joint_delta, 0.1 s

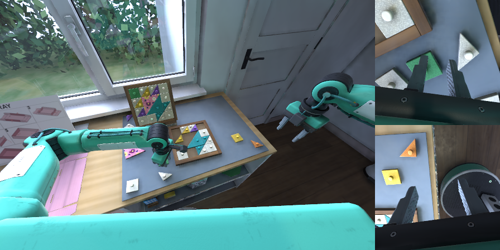R joints 97 84 -93 123 -87 93 105, 432 -431 993, -1 0 -100, -92 -40 1, 60. L joints 65 35 -87 125 66 -92 -23, 404 87 830, 0 -1 -100, -92 38 -1, 28. Torso joints 615. Base. Head -2 49. Camera 133 -5 1403, 66 -2 -75, -4 -100 0

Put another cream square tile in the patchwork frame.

L482600497577487511502500 E500500
